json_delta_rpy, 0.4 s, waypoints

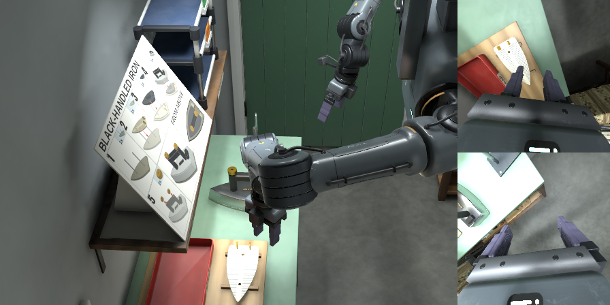R 245 -369 976, 27 0 -96, -47 -87 -13, 94. L 416 136 961, 0 0 -100, -81 59 0, 42. Base. Camera 331 1193 2178, 12 -74 -66, -99 -10 -6

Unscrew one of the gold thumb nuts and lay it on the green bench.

{"right": {"position": {"x": 0.0, "y": -0.5, "z": 0.3}}, "left": {"position": {"x": 0.3, "y": -0.5, "z": 0.3}}, "base": {"forward": 9.0, "left": -120.9, "turn_left": 0.2}}
